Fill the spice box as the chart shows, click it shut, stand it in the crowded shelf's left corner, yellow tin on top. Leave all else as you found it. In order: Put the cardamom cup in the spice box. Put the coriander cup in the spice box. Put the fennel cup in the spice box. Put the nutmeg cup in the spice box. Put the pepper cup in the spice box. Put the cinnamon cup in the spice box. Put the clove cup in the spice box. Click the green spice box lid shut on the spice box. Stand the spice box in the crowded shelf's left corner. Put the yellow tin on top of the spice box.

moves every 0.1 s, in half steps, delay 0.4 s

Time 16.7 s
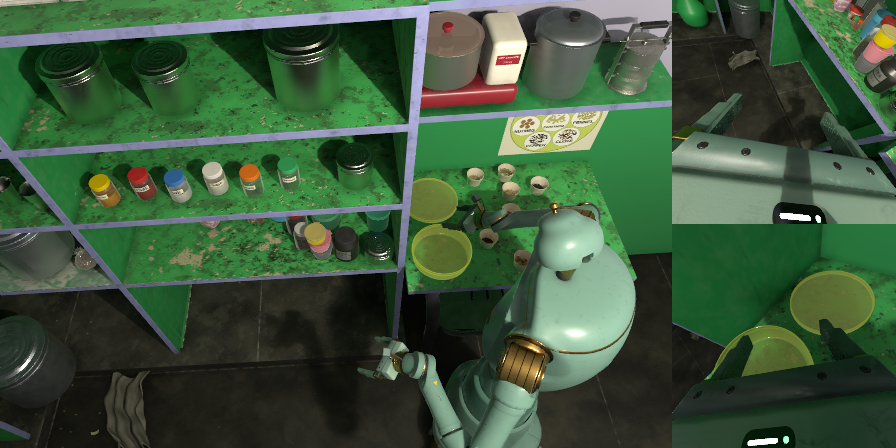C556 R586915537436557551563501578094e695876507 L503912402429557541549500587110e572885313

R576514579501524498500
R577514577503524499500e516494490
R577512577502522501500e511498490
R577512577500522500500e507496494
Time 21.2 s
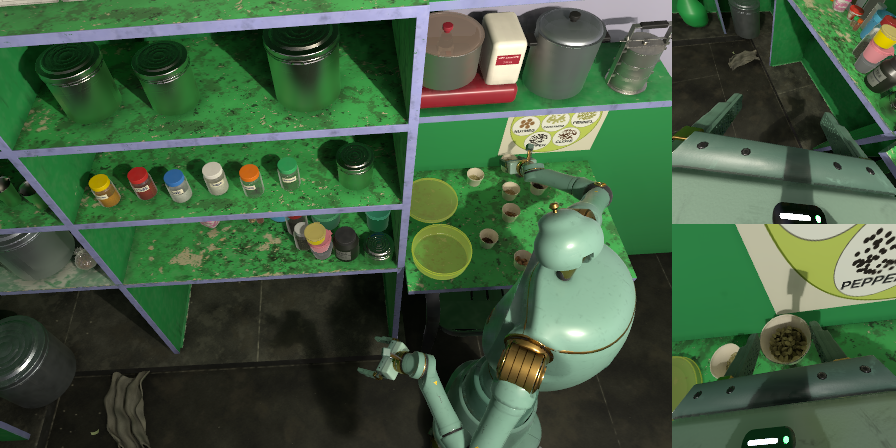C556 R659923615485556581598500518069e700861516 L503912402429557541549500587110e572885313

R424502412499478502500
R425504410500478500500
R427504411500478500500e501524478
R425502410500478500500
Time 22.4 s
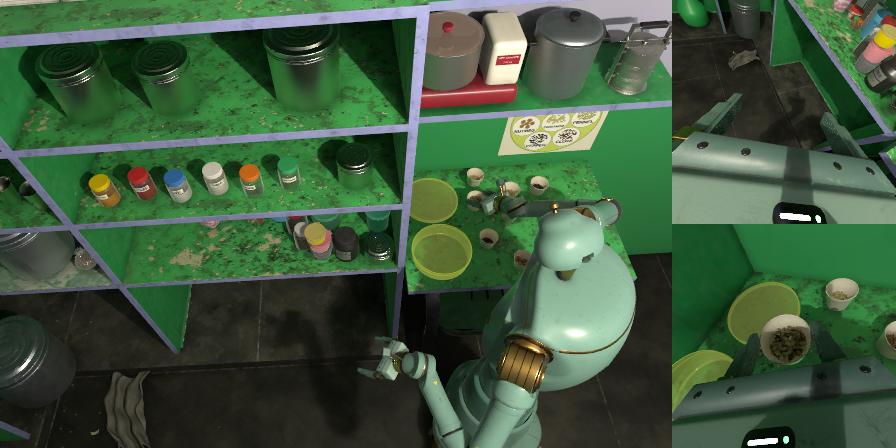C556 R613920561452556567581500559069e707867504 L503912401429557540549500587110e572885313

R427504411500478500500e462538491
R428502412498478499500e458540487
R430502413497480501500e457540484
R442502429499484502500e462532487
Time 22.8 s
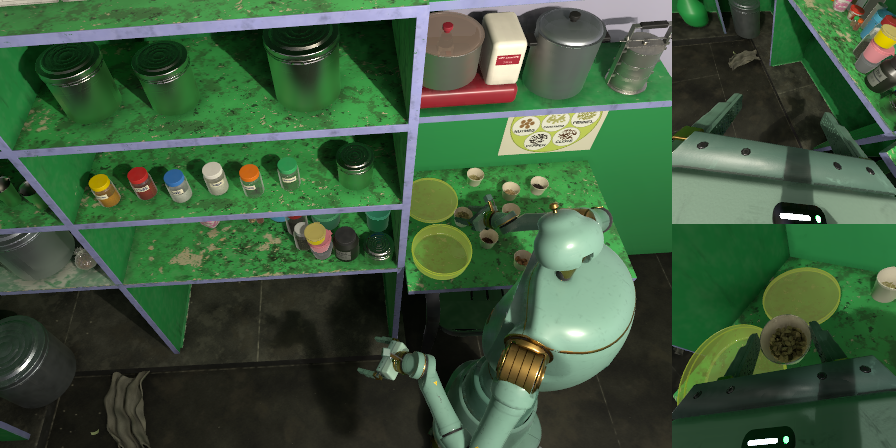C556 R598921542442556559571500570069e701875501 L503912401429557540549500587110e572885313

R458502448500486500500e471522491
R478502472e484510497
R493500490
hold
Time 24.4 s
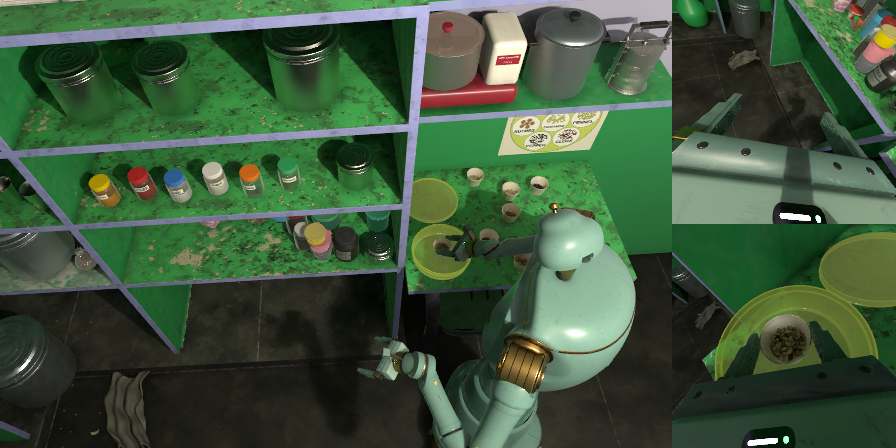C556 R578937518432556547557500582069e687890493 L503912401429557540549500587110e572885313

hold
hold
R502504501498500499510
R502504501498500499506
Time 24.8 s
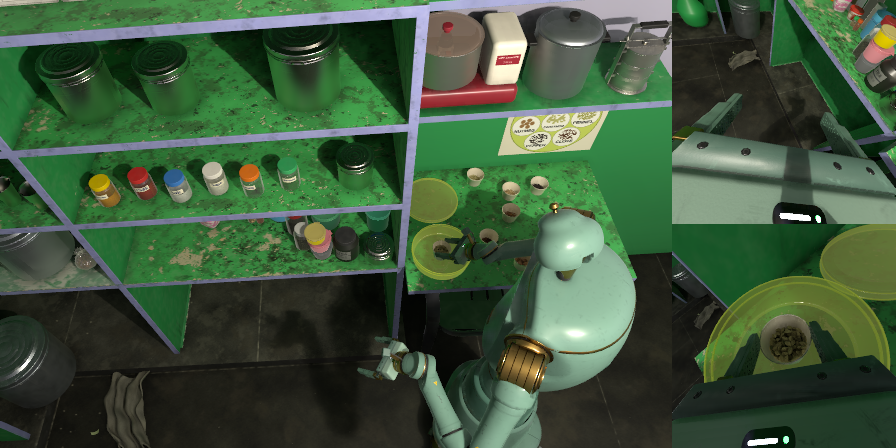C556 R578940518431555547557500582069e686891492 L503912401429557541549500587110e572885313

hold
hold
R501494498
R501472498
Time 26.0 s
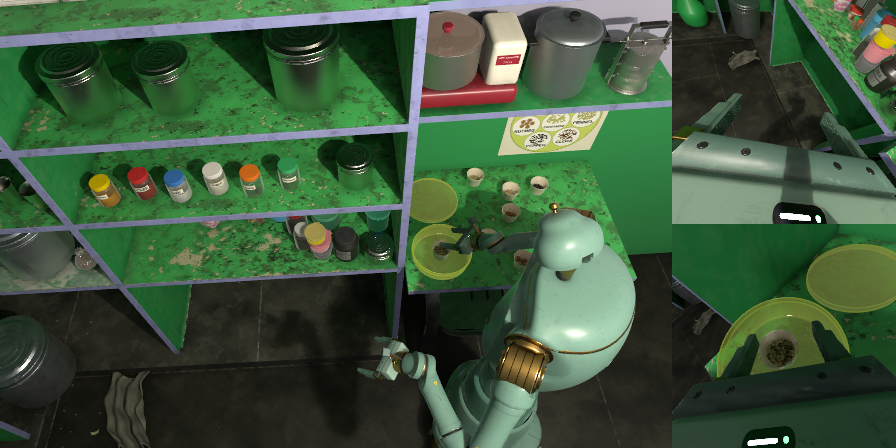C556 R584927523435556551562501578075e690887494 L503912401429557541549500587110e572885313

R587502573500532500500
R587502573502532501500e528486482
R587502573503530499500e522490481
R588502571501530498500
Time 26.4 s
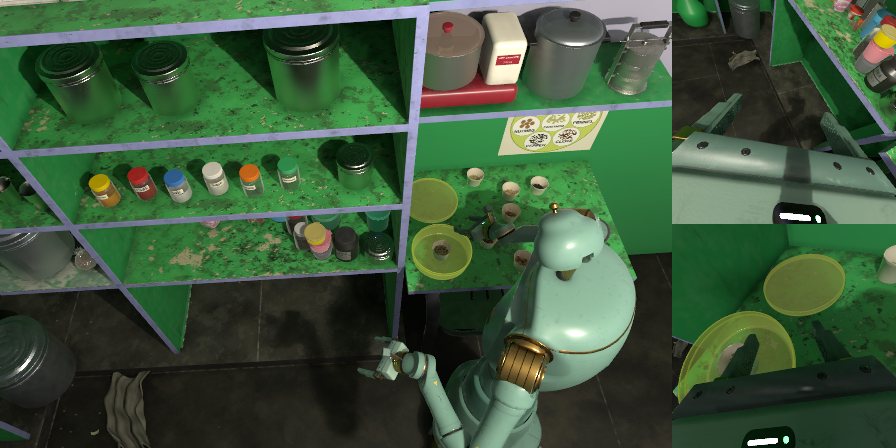C556 R601926538447556564577500563075e700882494 L503912401429557541549500587110e572885313

R588504571500532500500
R588502571500532500500
R588502572500532500500
R588502571500532500500
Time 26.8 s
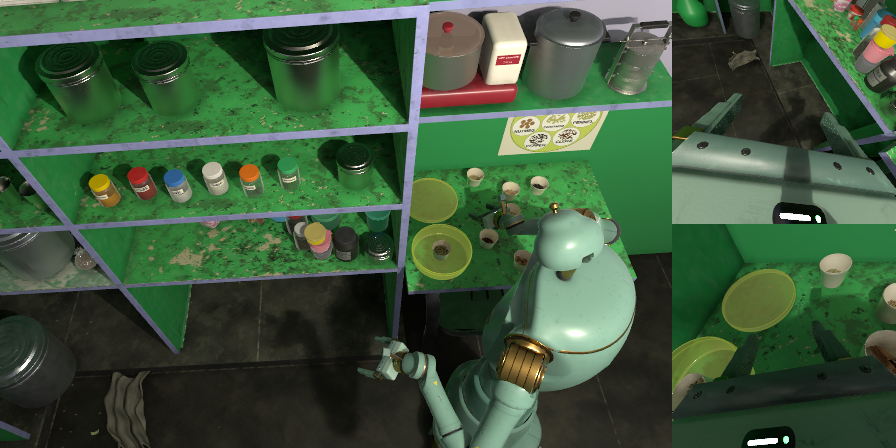C556 R617927552460556573588500548075e706878491 L503912401429557541549500587110e572885313

R589504570501530498500
R587502569501530498500
R584502565500530500500
R571502552500524500500
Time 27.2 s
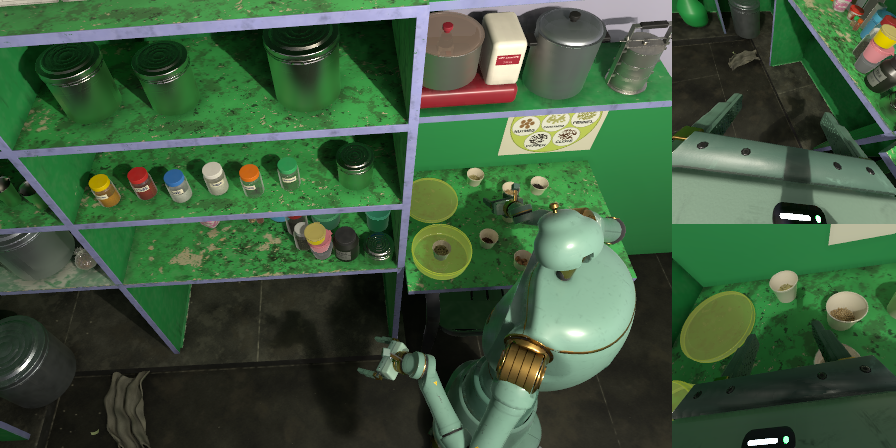C556 R637927569480556580597501524075e709875490 L503912401429557541549500587110e572885313

R550500539500518500500
R526498521500510500500
R510500507
hold
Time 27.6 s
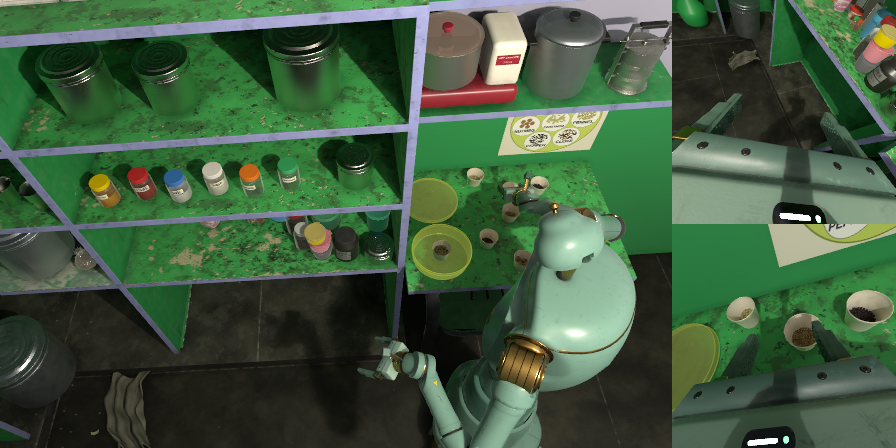C556 R655928583497556583600500503075e709874492 L503912401429557541549500587110e572885313

hold
R500516504500502500520
R501534507e481522498
R500544509
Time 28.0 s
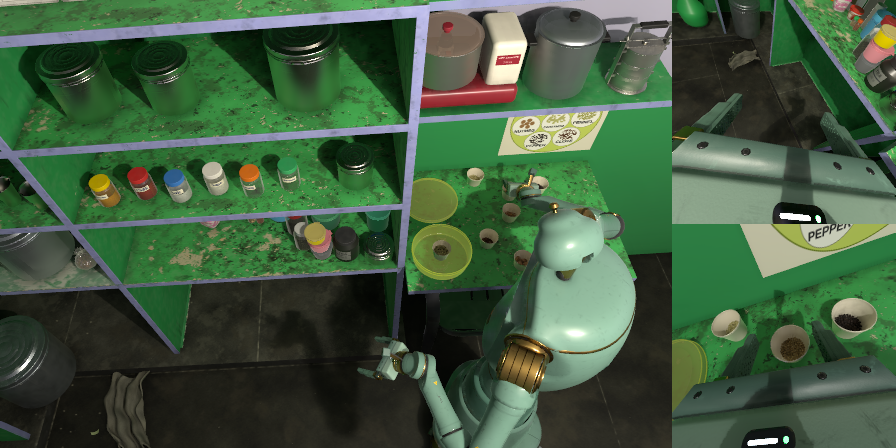C556 R660928587502556583600500498075e708874494 L503912401429557541549500587110e572885313

R500546509
R500542509
R501536507
R501520503
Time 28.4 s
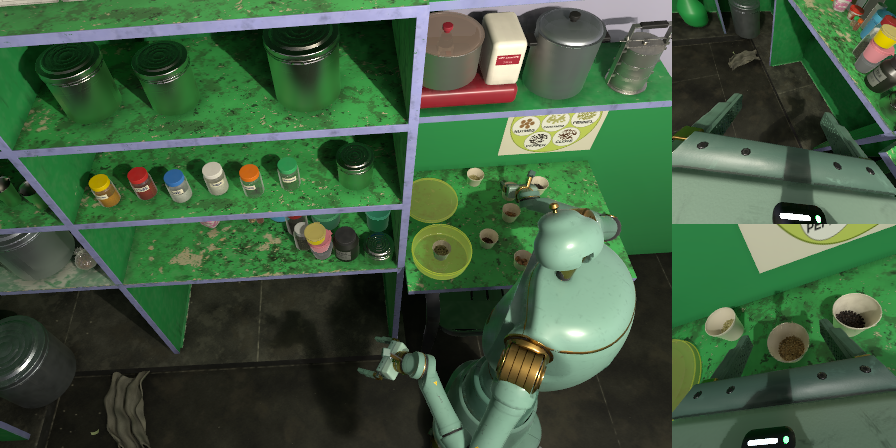C556 R660933588503556583600500497095e706876494 L503912401429557541549500587110e572885313

hold
R500500500
R500500500
R500500500500500500470
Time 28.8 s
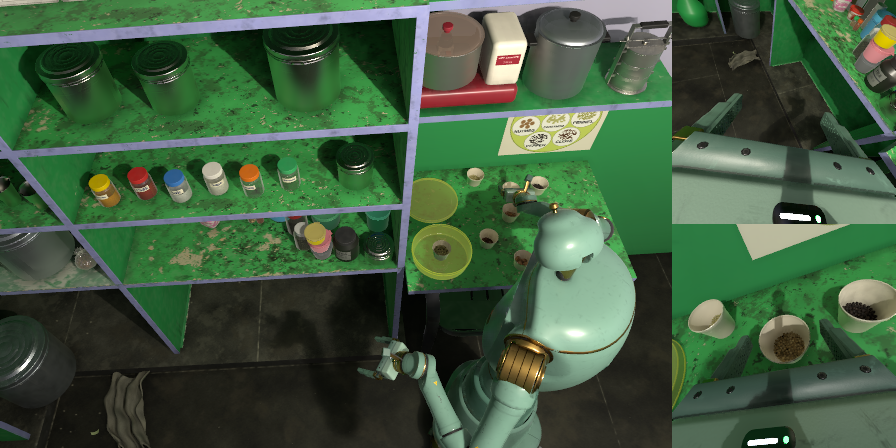C556 R660941590502556583600500497095e702880494 L503912401429557541549500587110e572885313

hold
hold
hold
hold
R500500500500500500495
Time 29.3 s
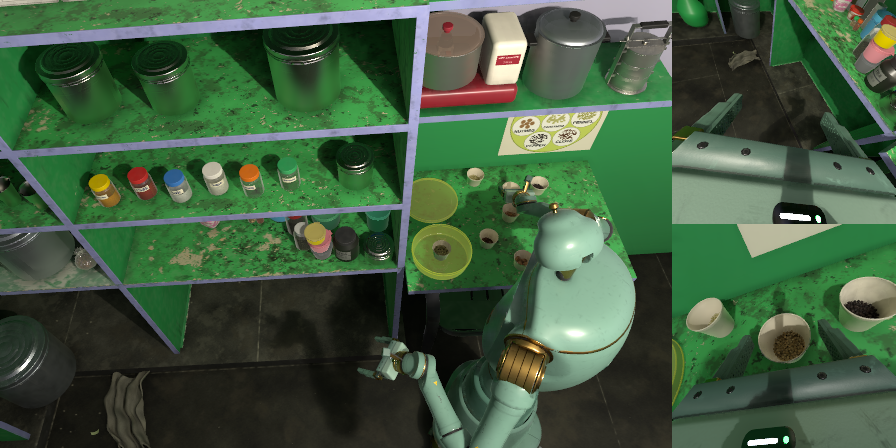C556 R660941590502556583600500497075e701880494 L503912401429557540549500587110e572885313

hold
hold
R500470500
R500440500
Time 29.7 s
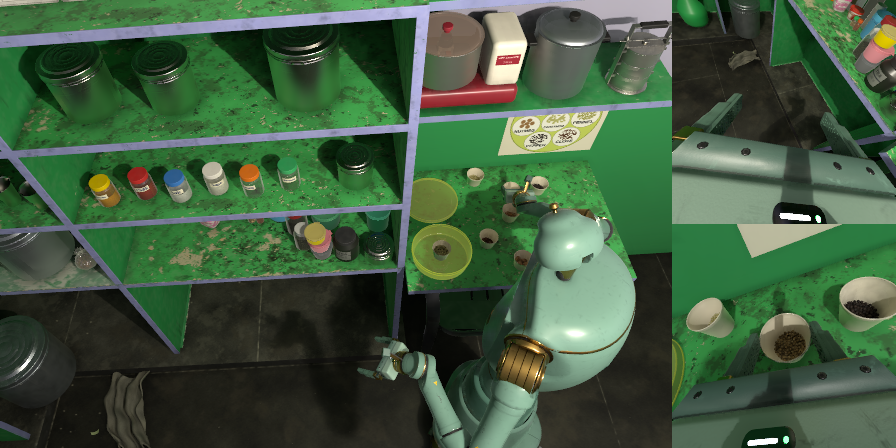C556 R660941590502556583600500497069e701880494 L503912401429557540549500587110e572885313

R497412497500498500500
R489402491
R466418469500498500500
R442446449501496498500
R427474433501496498500e481536474
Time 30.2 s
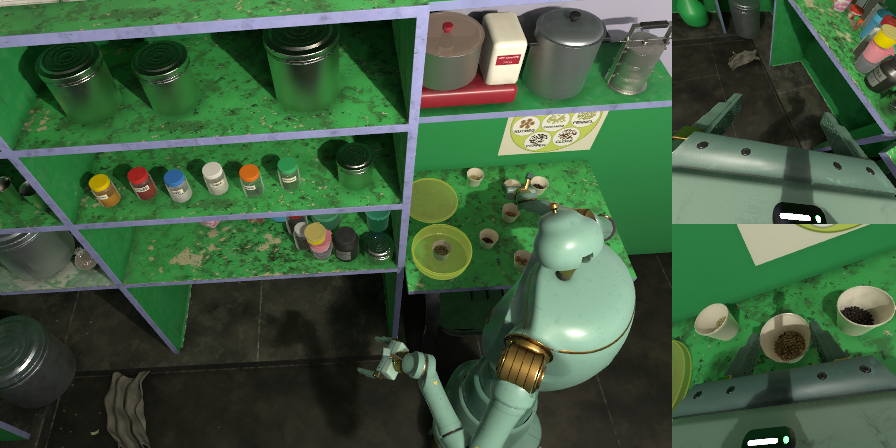C556 R660935590502556583600500497069e704877495 L503912402429557540549500587110e572885313

R421494428500496500500
R418504425500496500500
R417506427500494500500
R417504427
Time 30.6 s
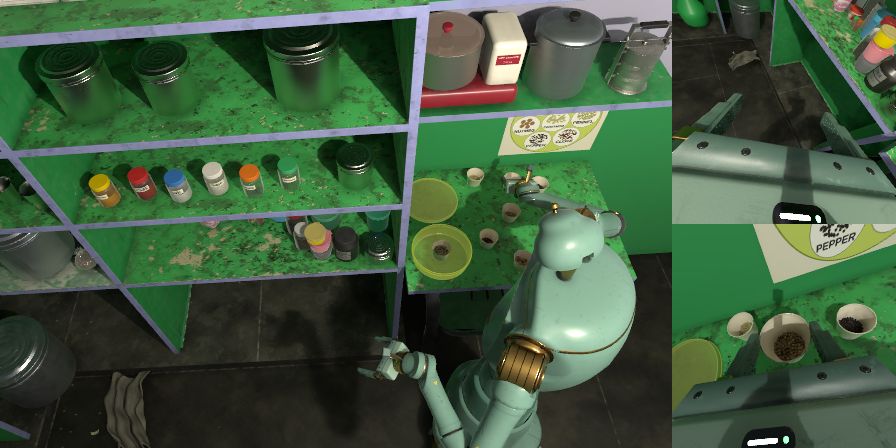C556 R654919584501556583600500499069e709873494 L503912401429557540549500587110e572885313

R420504426499496502500
R418506425499494502500
R420506426500494500500
R420506426500494500500
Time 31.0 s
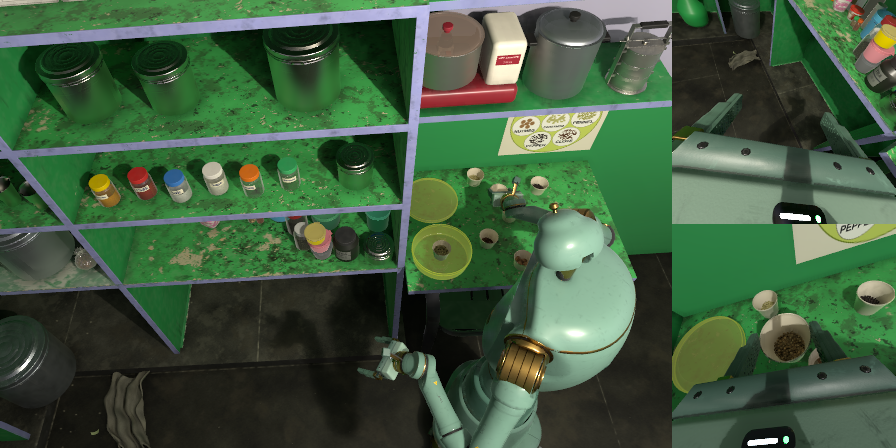C556 R637919568498556583600499502069e701883488 L503912401429557540549500587110e572885313

R418506425500494500500
R418506425
R419504427500496500500
R418504425499494502500
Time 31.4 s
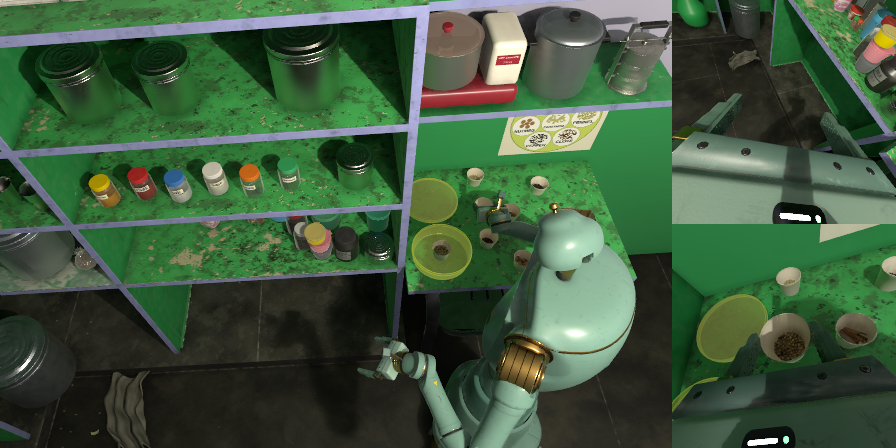C556 R619920552495556583600500506069e690893482 L503912401429557540549500587110e572885313

R423506429499494502500
R436504442500496500500
R453502459500496500500
R475502478
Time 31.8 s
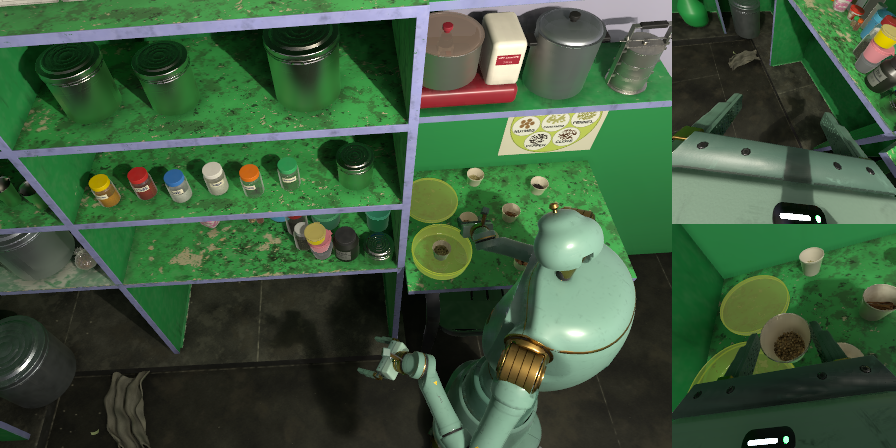C556 R602921536493556583600499509069e676900474 L503912401429557540549500587110e572885313

R493502492
hold
hold
hold
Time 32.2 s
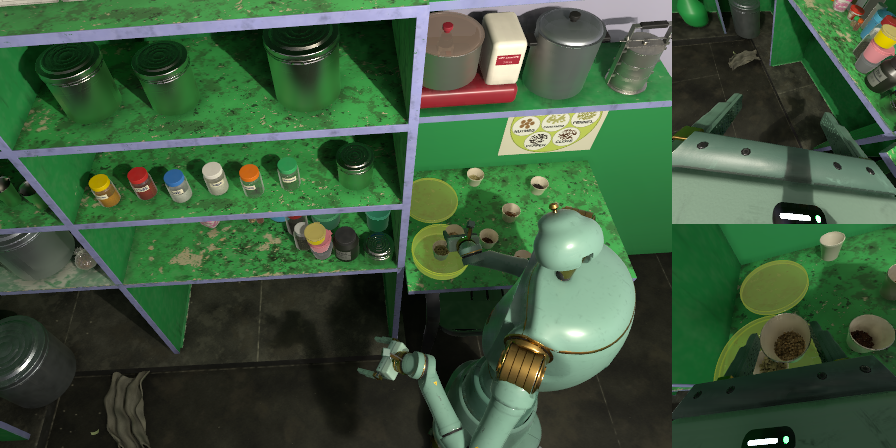C556 R589921524490555583599500512069e664903467 L503912401429557540549500587110e572885313

hold
R497502525
R492508551
R489528561
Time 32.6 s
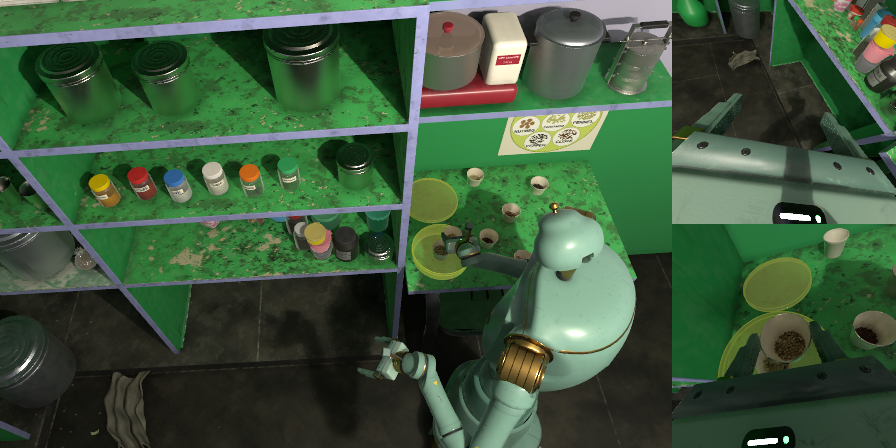C556 R587922522489556582599500513069e664903467 L503912401429557540549500587110e572885313

R492550556
R496564533
R499568511
R500558500
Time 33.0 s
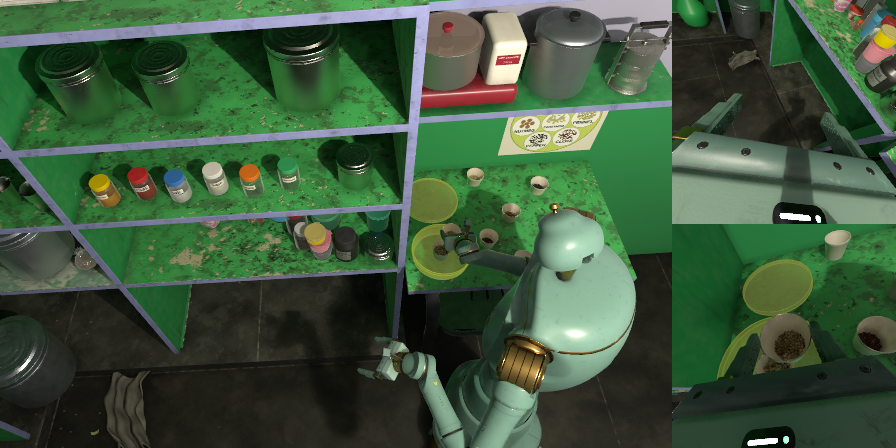C556 R586922527489555583599500513069e663903470 L503912401429557541549500587110e572885313

R501542498
R501522498
hold
hold
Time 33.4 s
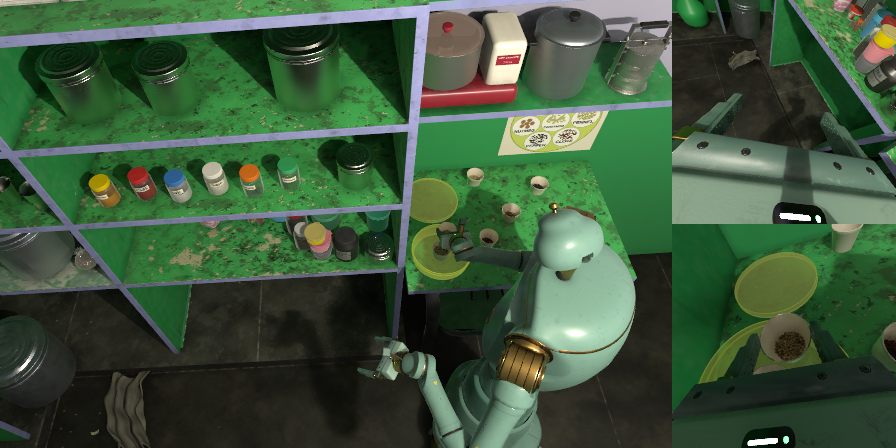C556 R585935535490555583599500513069e662902476 L503912401429557540549500587110e572885313

hold
hold
hold
R499506497498500499510
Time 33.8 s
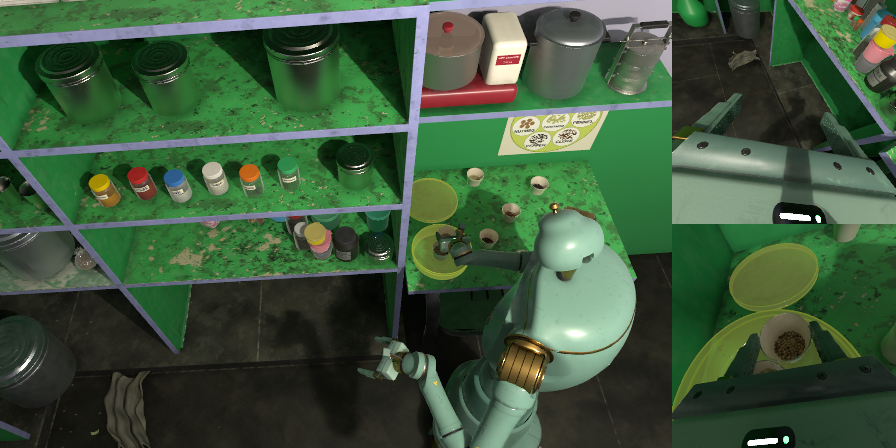C556 R585940535489555583599500513069e662902477 L503912401429557541549500587110e572885313

R499506497498500499506
R500500500498500499500
hold
hold
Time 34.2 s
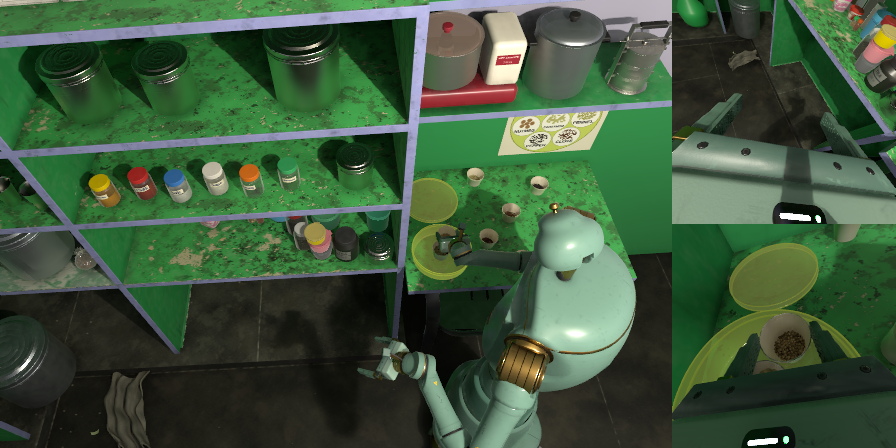C556 R585940535489555583599500513069e662902477 L503912401429557541549500587110e572885313

R500500500
R500492500
R500464500
R506440507
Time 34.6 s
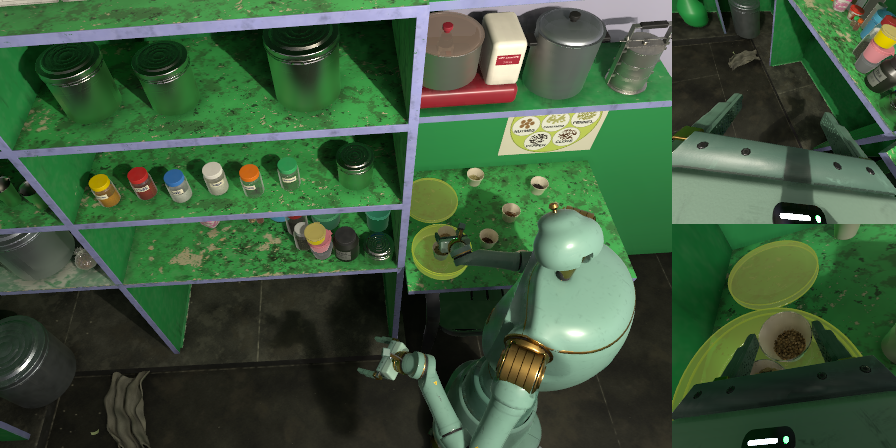C556 R585940535489556582599500513075e662902476 L503912401429557541549500587110e572885313

R519430531500496500500
R533440557500494500500
R546466581502492501500
R552490592502492501500
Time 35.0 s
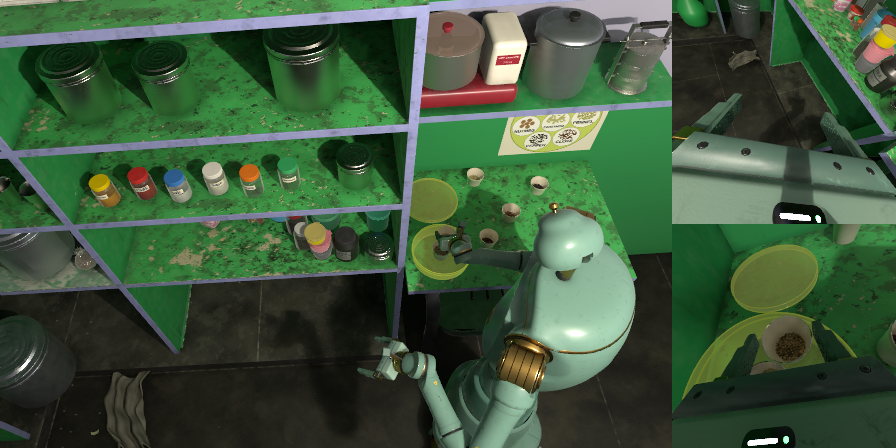C556 R585937535489556582599500513075e662902476 L503912401429557540549500587110e572885313

R553498595500492500500
R555500596500490500500
R555500596502490501500
R556502594500490500500
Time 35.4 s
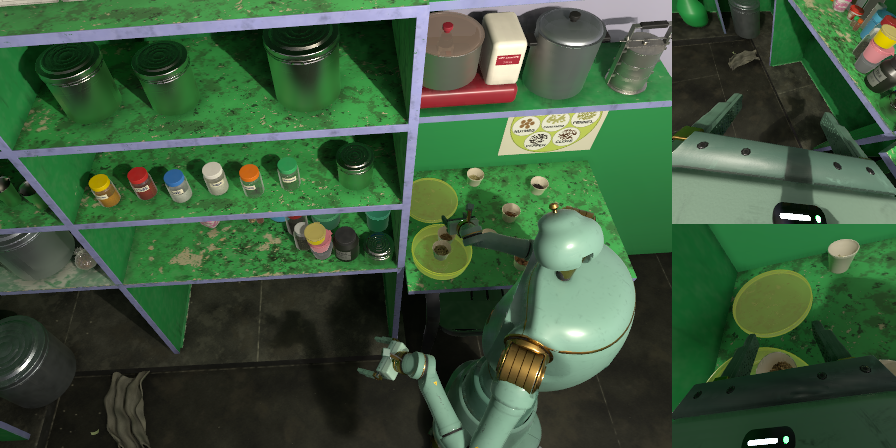C556 R593926548485556582598500518075e669899483 L503912401429557541549500587110e572885313

R556500594500490500500
R556500594500490500500
R556502594500490500500
R554500593499490502500
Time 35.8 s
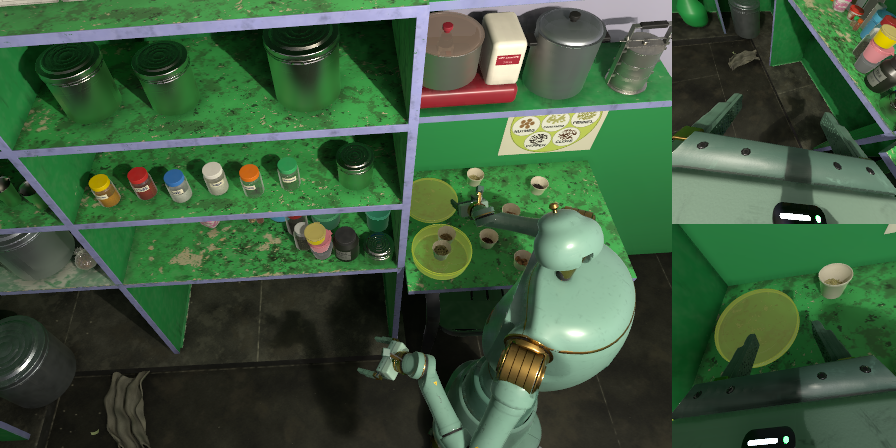C556 R604927569480556581597500524075e681890498 L503912401429557541549500587110e572885313

R554502593500492500500
R550502587500492500500
R542500572500492500500
R530500549
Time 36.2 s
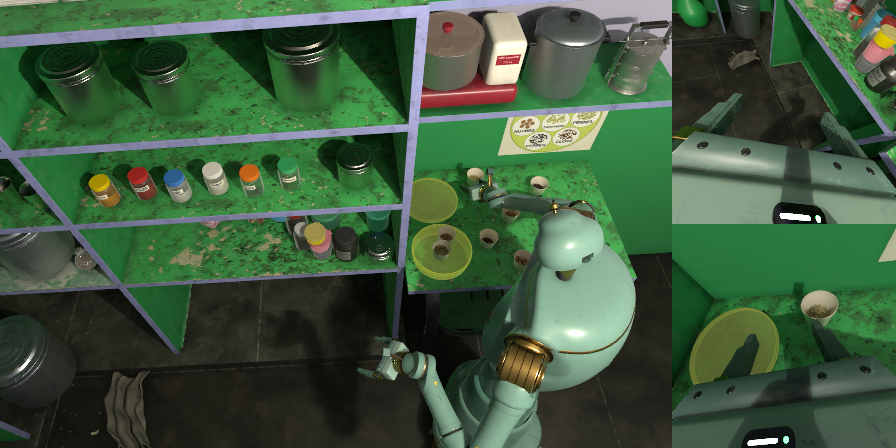C556 R616927590474556579595500531075e690877510 L503912401429557541549500587110e572885313

R516500523500498500500
hold
hold
hold
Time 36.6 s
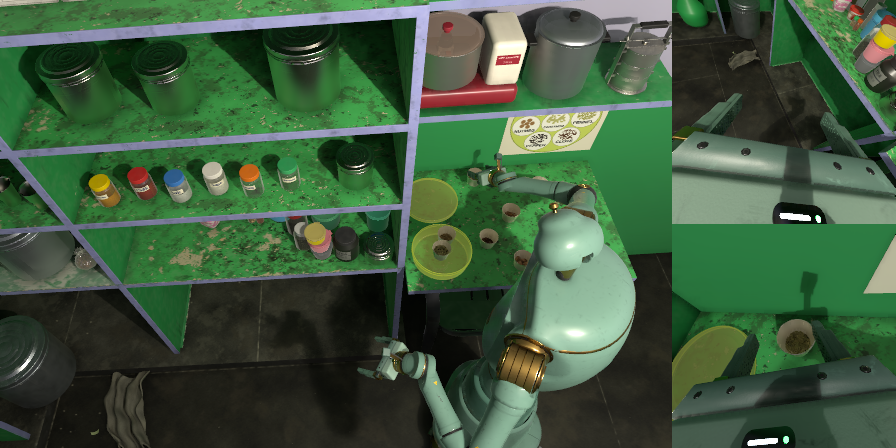C556 R626928607470556577593500536075e690867519 L503912402429557541549500587110e572885313

hold
R499518506500500500519
R499536513
R495546515
R495546515
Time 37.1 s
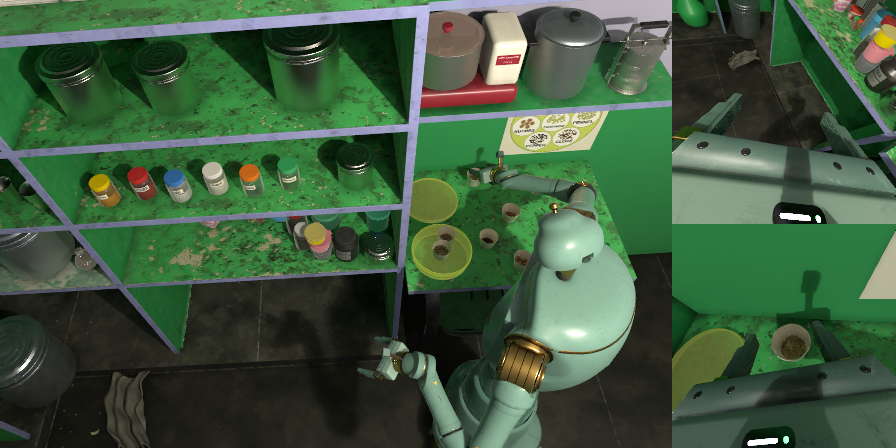C556 R627928608469556577593500537075e690865520 L503912401429557541549500587110e572885313

R496544514
R497536512
R498522508
hold
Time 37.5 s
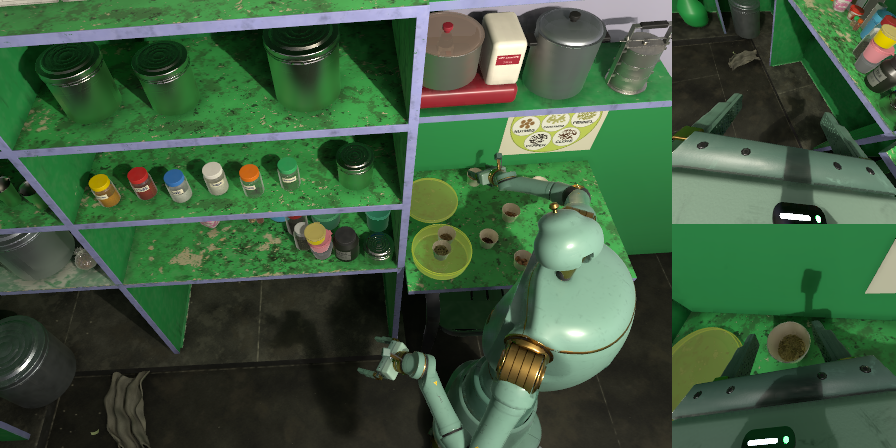C556 R627934611469556577593500537075e685869520 L503912401429557540549500587110e572885313

hold
R501498498
hold
hold
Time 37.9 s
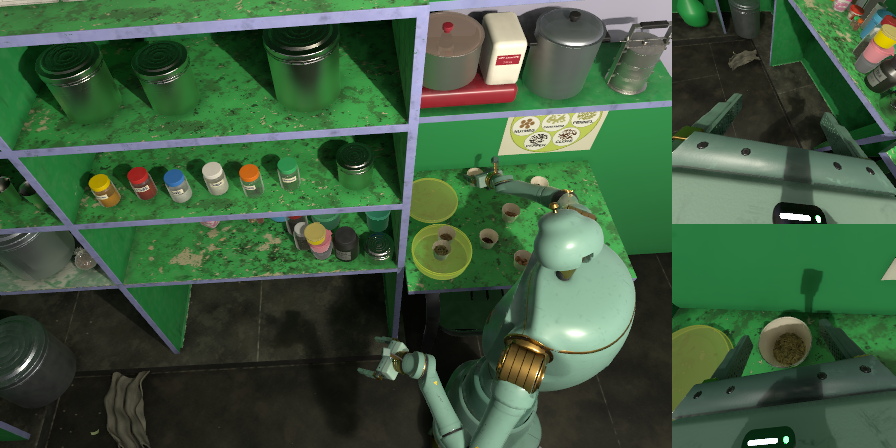C556 R626941614469556577593500537094e678874519 L503912401429557540549500587110e572885313

R500498500500500500471
hold
hold
hold
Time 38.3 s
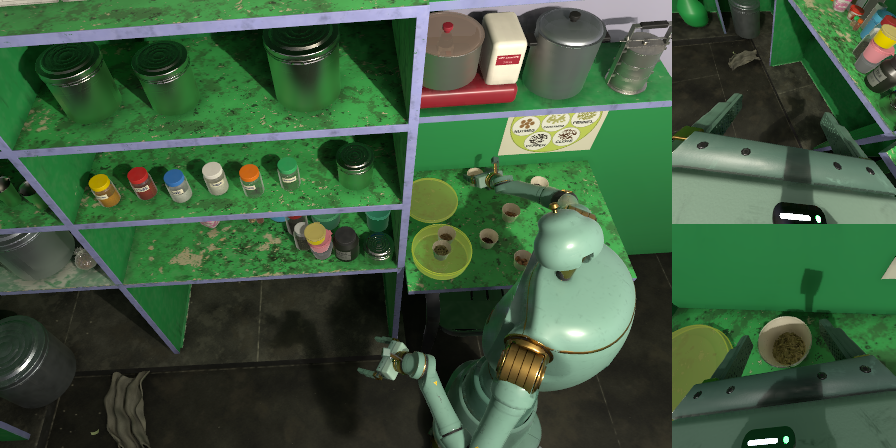C556 R626942613469556577593500537094e678874519 L503912401429557540549500587110e572885313

hold
R500500500500500500494
hold
hold
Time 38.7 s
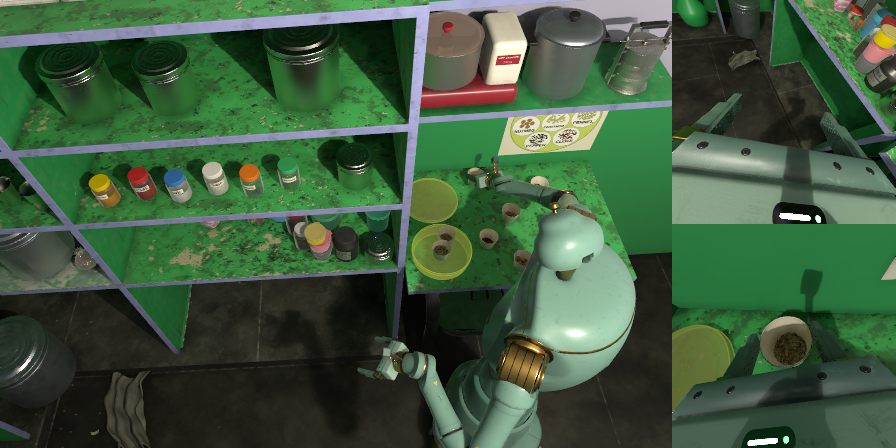C556 R626941613469556577593500537070e678874519 L503912401429557541549500587110e572885313

R500474500
R500444500e536472508
R501418498e548452515
R498406490500498500500
R485416465500488500500
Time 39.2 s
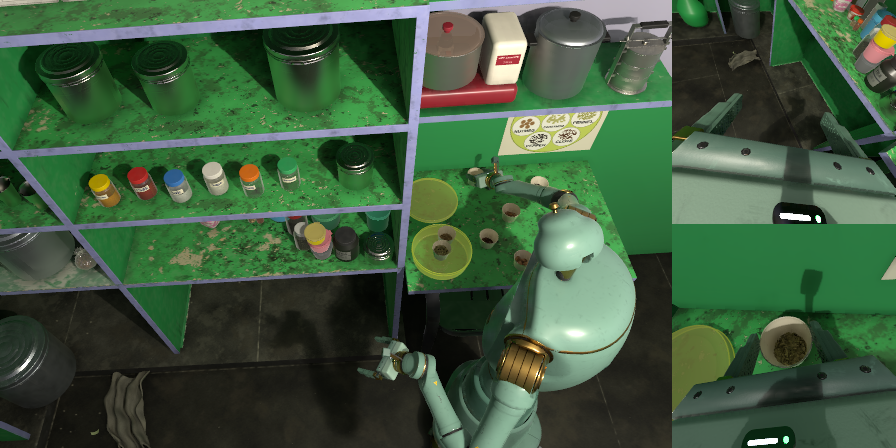C556 R626941613469556577593500537069e678874519 L503912401429557541549500587110e572885313

R474436437500476500500
R465466413500470500500
R462490401500466500500
R462502397502464501500
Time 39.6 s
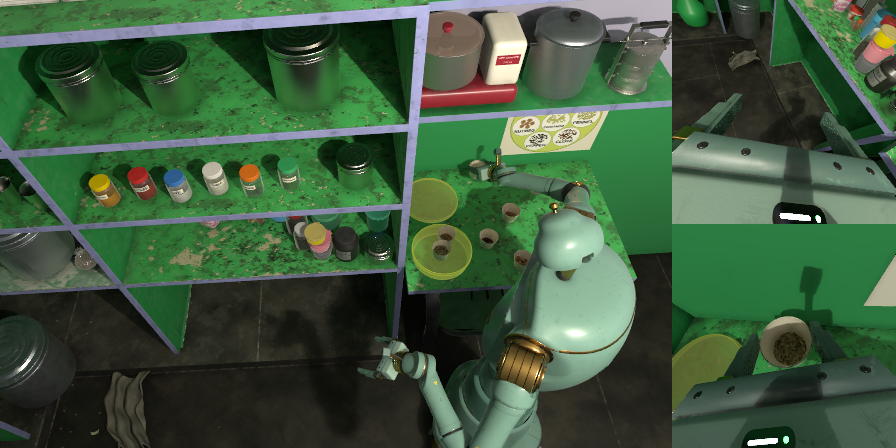C556 R626926613469556577593500537069e687864522 L503912401429557541549500587110e572885313

R462504396502462501500
R462504396500464500500e527498479
R463504395500464500500
R464504393500464500500
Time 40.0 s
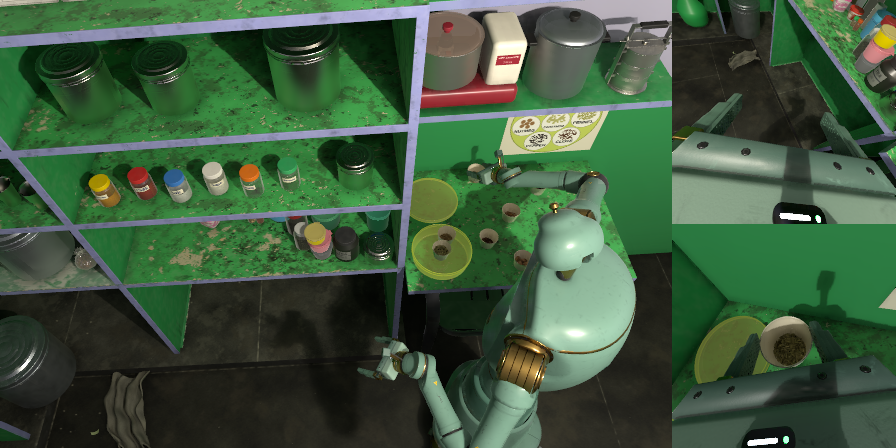C556 R620918596455556570584500554069e698854522 L503912401429557541549500587110e572885313

R464504393499462502500
R464504393499462502500
R464504393500464500500
R465504394500464500500
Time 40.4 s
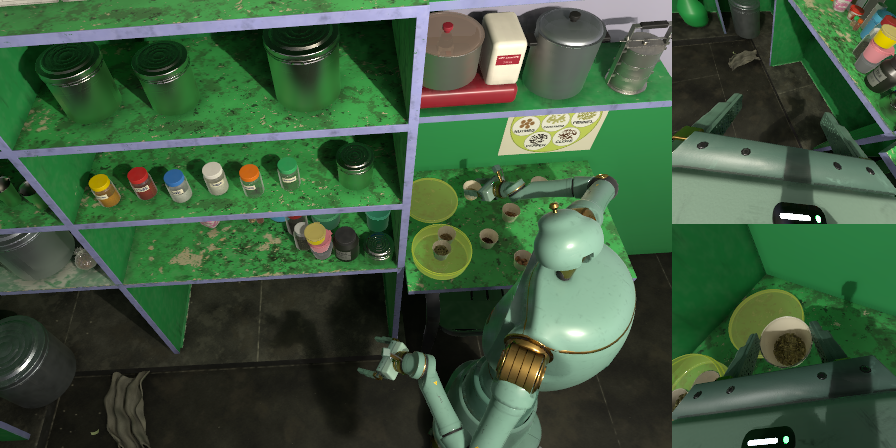C556 R612919574439556556567499574069e703853517 L503912401429557540549500587110e572885313

R466506392500462500500
R466506392500462500500
R466504396500466500500
R475502416497472501500
